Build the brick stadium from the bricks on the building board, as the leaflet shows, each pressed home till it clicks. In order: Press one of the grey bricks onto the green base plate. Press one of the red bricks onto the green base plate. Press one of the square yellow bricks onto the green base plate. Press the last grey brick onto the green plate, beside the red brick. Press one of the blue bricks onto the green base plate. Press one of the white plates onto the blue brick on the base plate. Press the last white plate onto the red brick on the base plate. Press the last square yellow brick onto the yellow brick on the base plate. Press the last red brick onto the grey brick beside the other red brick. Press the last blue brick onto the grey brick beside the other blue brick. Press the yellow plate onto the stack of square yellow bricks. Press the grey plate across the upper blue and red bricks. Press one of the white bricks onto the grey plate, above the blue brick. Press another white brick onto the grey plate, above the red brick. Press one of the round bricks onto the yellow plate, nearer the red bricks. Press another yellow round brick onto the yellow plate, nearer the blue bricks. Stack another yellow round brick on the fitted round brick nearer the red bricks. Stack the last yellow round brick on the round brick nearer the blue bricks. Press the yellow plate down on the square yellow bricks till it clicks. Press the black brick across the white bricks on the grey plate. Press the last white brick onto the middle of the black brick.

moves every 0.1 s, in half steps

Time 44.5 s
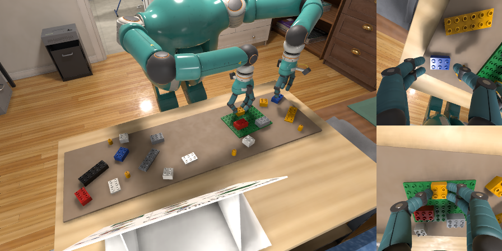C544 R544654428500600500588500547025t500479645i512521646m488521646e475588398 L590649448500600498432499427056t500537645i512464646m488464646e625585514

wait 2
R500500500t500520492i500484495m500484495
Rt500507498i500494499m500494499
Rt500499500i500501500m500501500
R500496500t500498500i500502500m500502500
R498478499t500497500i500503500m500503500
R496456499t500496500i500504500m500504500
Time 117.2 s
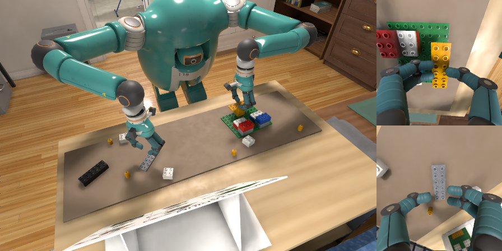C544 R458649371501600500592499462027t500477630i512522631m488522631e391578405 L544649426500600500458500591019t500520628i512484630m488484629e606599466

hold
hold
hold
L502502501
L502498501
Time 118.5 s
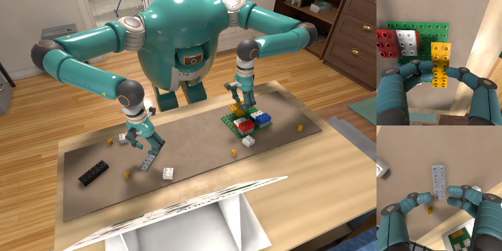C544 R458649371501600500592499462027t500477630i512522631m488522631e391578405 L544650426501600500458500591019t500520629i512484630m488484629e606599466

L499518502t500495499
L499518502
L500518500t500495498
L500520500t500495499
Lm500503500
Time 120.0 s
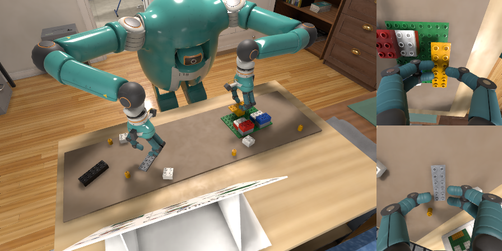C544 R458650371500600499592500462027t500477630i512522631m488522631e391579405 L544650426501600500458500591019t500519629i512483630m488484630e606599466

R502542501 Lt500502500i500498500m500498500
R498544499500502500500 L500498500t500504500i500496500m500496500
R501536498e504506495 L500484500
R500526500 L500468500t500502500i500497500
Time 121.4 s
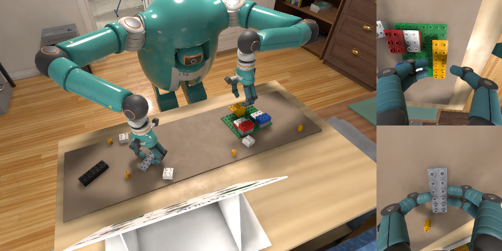C544 R458661371500600499592500461027t500477630i512522631m488522631e393582403 L544643427501600500458500591051t500534640i512467641m488467641e606595466

Lt500539506i500463506m500464506
Lt500525500
Lt500512498i500487498m500487498
Lt500505499
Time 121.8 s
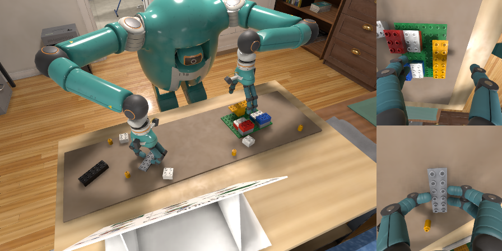C544 R458661371500600499592500461027t500477630i512522631m488522631e393582403 L544643427501600500458500591124t500572646i512432648m488432647e606595466

hold
hold
Rt500504500i500495500m500495500 L509484498500492500500t500491500i500509500m500509500
R500502500 L520468496500482500500t500488500i500512500m500512500
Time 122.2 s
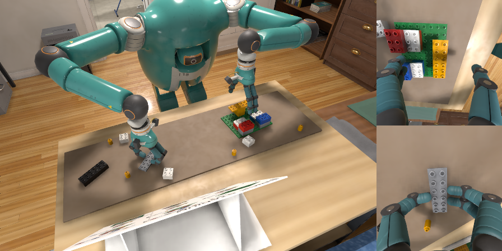C544 R458661371500600499592500461027t500477630i512521631m488522631e393582403 L544643427501600500457500590127t500575646i512427647m488427646e606595466

Ri500495500m500495500 L540466491500466500500t500489500i500511500m500512500
Rt500503500i500495500m500495500 L558474488500452500500t500492499i500511499m500511499
Rt500498500i500495500m500499500 L567482485500444500500t500493500i500511500m500511500
Rt500500499i500499499m500499499 L569486485500442500500t500494500i500511500m500512500
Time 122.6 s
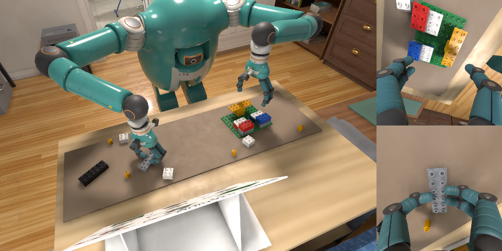C544 R458661371500600499592500461019t500480630i512516631m488517631e393582403 L556636424501600500429500571099t500560646i512444647m488444646e611591472

Rt500503497i500498498m500498498 L572490484500442500500t500494500i500512500m500513500
Rm500498498 L572492484500440500500t500493500i500512500m500512500
Rt500503498i500499499m500499499 L572494484500440500500t500492500i500512500m500512500e518486530
R500496500t500504499i500497499m500497500 L571498486500440500500t500491500i500512500m500512500
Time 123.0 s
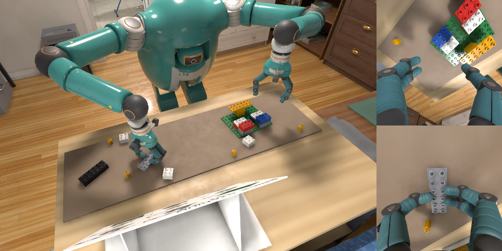C544 R458661371500600499592500461019t500480629i512516630m488516630e393582403 L569634421500600501407500538081t500553646i512456647m488457646e615589479

R502478501 L569500485498440499500t500491500i500512500m500512500
R510458503500502500500t500503499 L570502483498440499500t500491500i500511500m500510500
R532444512500506500500 L572502484500440500500t500491500i500505500m500505500
R561442520500512500500 L571504486500440500500t500490500i500504500m500504500
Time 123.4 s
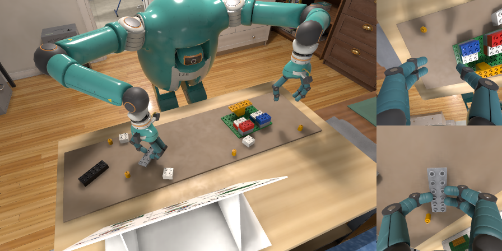C544 R461653372500600499591500459018t500480630i512516631m488516631e393580403 L587634417500600500401500488055t500542646i512470647m488470647e618588483

R585452530500518500500 L571508486500442500500t500488500
R600462534500520500500e570498462 L567512485500444500500t500499500i500503500
R607470539500522500500e582496462 L557516486501452498500t500496499i500505499m500505499
R609476539501522498500e588498466 L545518490499462498500i500501500m500501500
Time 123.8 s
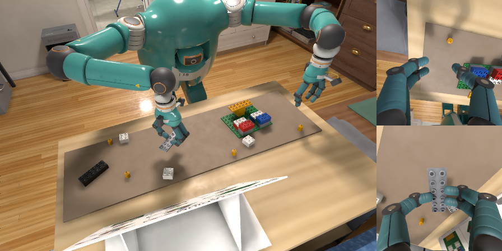C544 R481644379500600499584500446018t500480630i512516631m488516631e408579396 L601637414500600501414500449046t500535646i512472647m488472647e618588485

R610482537501522498500e595500470 L529522494498476499500t500493499i500502500m500502500
R610488537500522500500e604502475 L515524498500488500500t500497500i500498500m500498500
R609490539498522499500e601502482 L505516497t500498500i500501500m500501500
R611492540499524498500e605502490 L500506500i500499500m500498500
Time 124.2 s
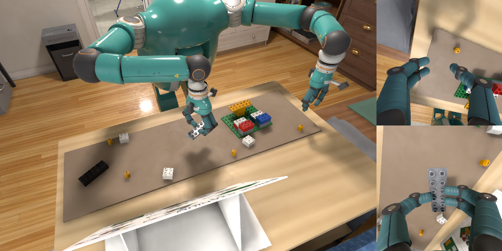C544 R502641386500600499576499435018t500480630i512516631m488516631e430579390 L605641413500600500421500439040t500530645i512473647m488473646e619590486

R612494538499524498500e605500498 Li500499500
R609498539501522498500e609502506
R611498540501522498500
R609504539499522498500
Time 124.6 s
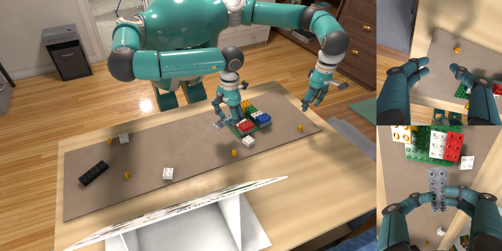C544 R529640396500600499561499421018t500480630i512516631m488516631e454580391 L605641413500600500421500439041t500530645i512472647m488472646e619590486

R606504536499522498500
R600508534499520498500t500504498m500496498
R585514530499516498500e583506535
R565518521499512498500t500505498i500496499e560502530
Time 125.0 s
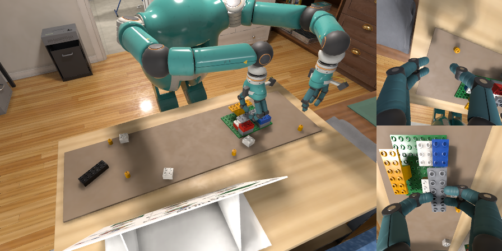C544 R551642404501600498549498413018t500480630i512516631m488516631e475582399 L605641413500600500421500439041t500530645i512472647m488472646e619590486

R536522511499508498500e537510517
R513524504t500504498i500497499
R502518501t500503498i500498499m500497498
hold
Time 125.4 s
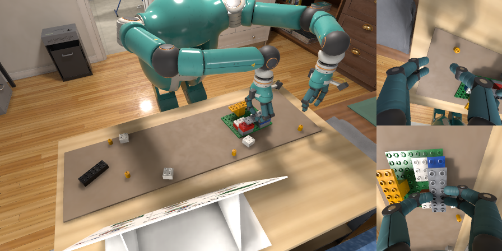C544 R556646406501600497546497411018t500480630i512516631m488516631e480584401 L605641413500600500421500439041t500530645i512472647m488472646e619590486

hold
hold
hold
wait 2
R500506500503498505500
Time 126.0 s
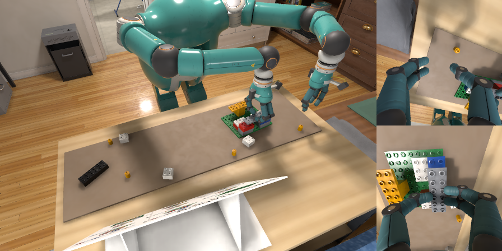C544 R556646406502600497546497411018t500480630i512516631m488516631e479584401 L605641413500600500421500439041t500530645i512472647m488472646e619590486

R500512500504498507500
R502512501
R501506498
R501506498
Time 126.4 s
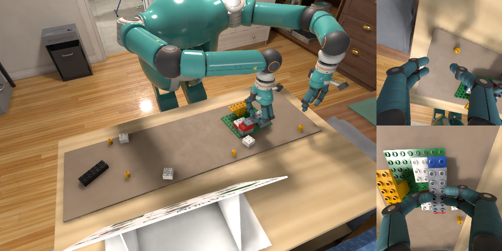C544 R556649406498600499547500412018t500480630i512516631m488515630e481585402 L605641413500600500421500439041t500530645i512472647m488472646e619590486

R500508500
R500512500
R500516500t500504498
R500520500i500497500m500496499
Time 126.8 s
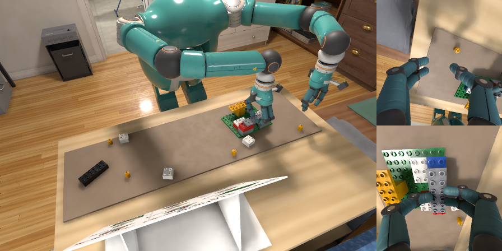C544 R556649406499600499547500412019t500480629i512516630m488516630e481586402 L605641413500600500421500439041t500530645i512472647m488472646e619590486

R500524500t500505499i500497500
R500526500
hold
Ri500496499
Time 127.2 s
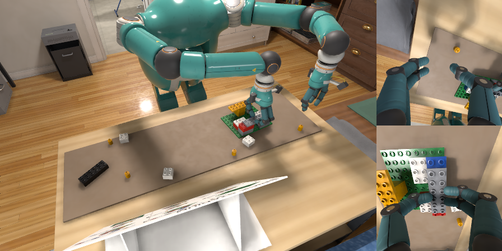C544 R556650405499600499547499412019t500480628i512516630m488515629e481586402 L605641413500600500421500439041t500530645i512472647m488472646e619590486

hold
R500510500
R500500500
R500498500
Rt500505498
hold
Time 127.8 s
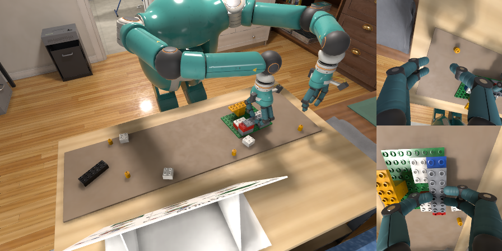C544 R556650405498600499547500412019t500480630i512516630m488515630e481586402 L605641413500600500421500439041t500530645i512472647m488472646e619590486

R500500500t500504498i500497499m500498499
Rt500503498i500498499
Rt500501500i500499500m500499500
R500498500t500499500i500501500m500501500
Rt500498500i500502500m500502500
R500496500t500496500i500504500m500504500
R500478500t500498500i500504500m500504500
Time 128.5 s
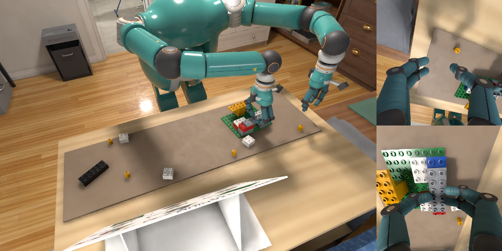C544 R556649405498600499547500412021t500479630i512517631m488516630e481586402 L605641413500600500421500439041t500530645i512472647m488472646e619590486

R496460501500498500500 L496498499
R475456499500492500500t500501500i500502500m500502500 L481490492
R451462496500486500500e453474475 L461480482
R423470493500478500500e427476466 L432478469
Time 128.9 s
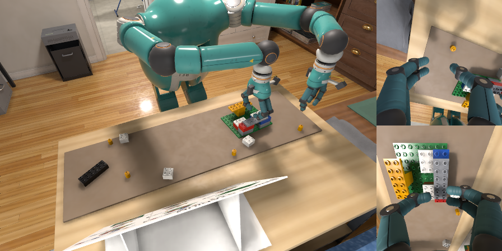C544 R551641405499600499552500414026t500478630i512520631m488520630e476581399 L601639411500600500421500439041t500530645i512472647m488472646e617590483

R400478493500470500500e405484461 L408484458
R388486491502466501500e394490464 L393492451
R385492493502466501500e392494472 L386498449
R385494493502466501500e385492480 L384504448
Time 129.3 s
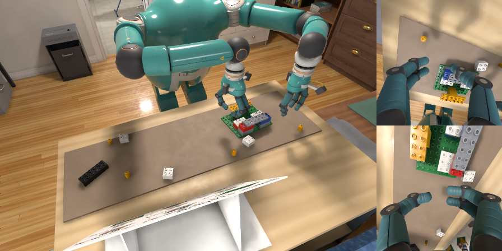C544 R531637403499600498568499427025t500478630i512520631m488520630e453578391 L582637403500600500421500439041t500530645i512472647m488472646e608590469

R383496492502464501500 L386508449
R383500492501464502500 L389518452
R384502490501466502500 L397526454
R386502491501466502500 L417538463
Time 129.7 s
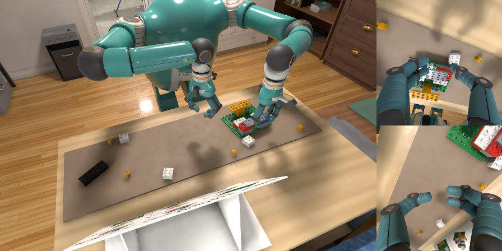C544 R506636402500600499585499447025t500478630i512520631m488520630e428577391 L558639392500600500421500439041t500530645i512472647m488472646e593592454

R385502493502466501500 L439544473
R385504493500466500500e384488540 L467542486
R385506493500466500500e382484552 L487532494
R387508493501464502500e388484560 L500518500
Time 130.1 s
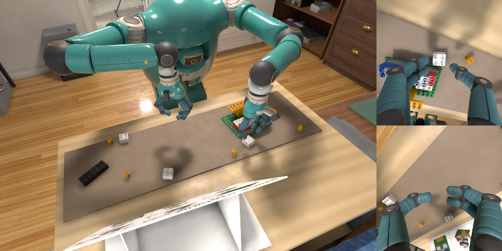C544 R480637399501600498596499471025t500478630i512520631m488520630e401575399 L547648387500600500421500439041t500530645i512472647m488472646e586596449

R388510491501464502500
R386512491500466500500
R385514493500466500500
R388516491501466502500 L500500500
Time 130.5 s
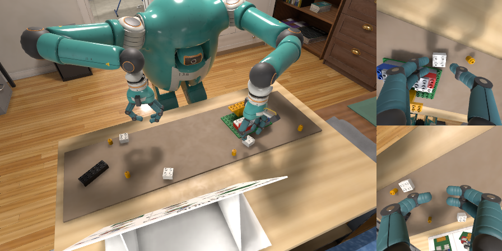C544 R452640397501600499600499500025t500478630i512520631m488520630e380571417 L547649387500600500421500439041t500530645i512472647m488472646e586596450

R394520491501466502500
R410524494500472500500
R428526495500478500500
R455528497499486502500
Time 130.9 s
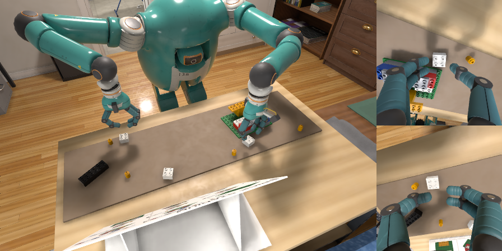C544 R433645396501600500598499521025t500478630i512520631m488520630e370565433 L547649387500600500421500439041t500530645i512472647m488472646e586596450

R478528498499494502500
R494518498500498500500
hold
hold
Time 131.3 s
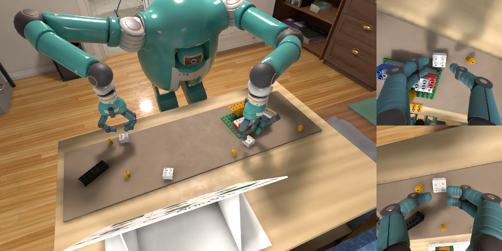C544 R430649396501600500597499524025t500478630i512520631m488520630e370565434 L547649387500600500421500439041t500530645i512472647m488472646e586596450

hold
L500516500501498498500
L498532499
L498536499502500499500
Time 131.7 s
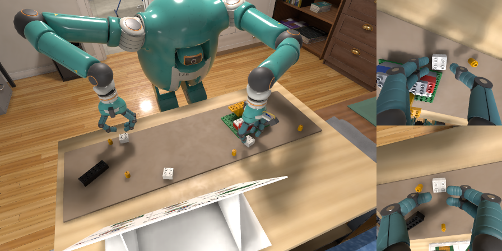C544 R430649396501600500597499523025t500478630i512520631m488520630e370565434 L547653387501600500421501438041t500530645i512472647m488472646e586598450

L500528500
L500514500
hold
L500500500
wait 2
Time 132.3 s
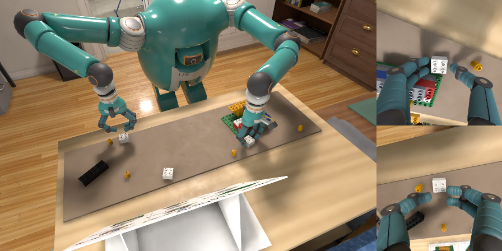C544 R430649396501600500597499523025t500478630i512520631m488520630e370565434 L546656387501600501421501439041t500530645i512472647m488472646e585600449

Rt500494506i500506506m500506506
Rt500480514i500523515m500523515
Rt500460517i500541517m500542517
Rt500456510i500546510m500546510
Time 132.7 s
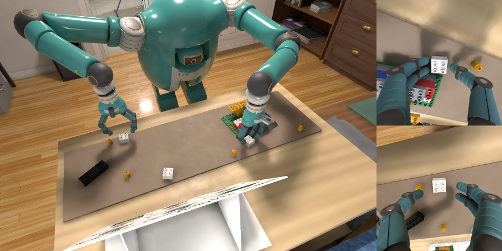C544 R430649396501600500597499523081t500451646i512549648m488549648e370565434 L547656387501600501421501439041t500530645i512472647m488472646e585600449

Rt500470503
Rt500482498i500517498m500516498
hold
hold
Rt500504500i500497500m500497500 Lt500496500i500504500m500504500
